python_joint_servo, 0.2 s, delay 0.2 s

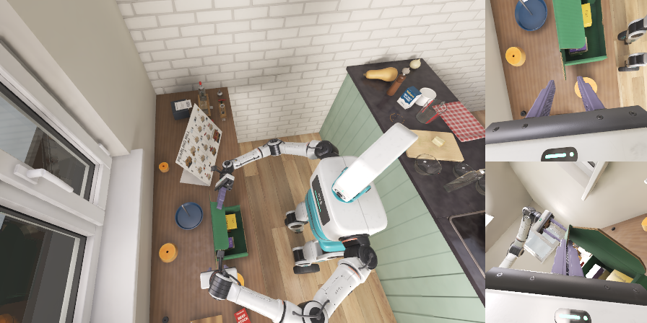R joints 46 34 -48 69 -24 56 -40, 593 -57 216, 22 96 19, 54 4 -84, 2. L joints 107 35 -97 61 -68 87 -60, 605 225 243, 11 -27 -96, -99 -7 -9, 52. Torso joints 387. Base. Camera 513 319 1306, -5 -50 -87, -100 9 0
right.servo_j([0.806, 0.586, -0.832, 1.198, -0.414, 0.979, -0.701])
right.gripper.move(0.002)
left.servo_j([1.876, 0.618, -1.698, 1.066, -1.181, 1.518, -1.051])
left.gripper.move(0.052)
torso.move(0.387)
base.move(0.000, 0.000, 0.000)

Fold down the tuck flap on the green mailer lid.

right.servo_j([1.005, 0.785, -1.080, 1.439, -0.416, 0.741, 0.042])
right.gripper.move(0.000)
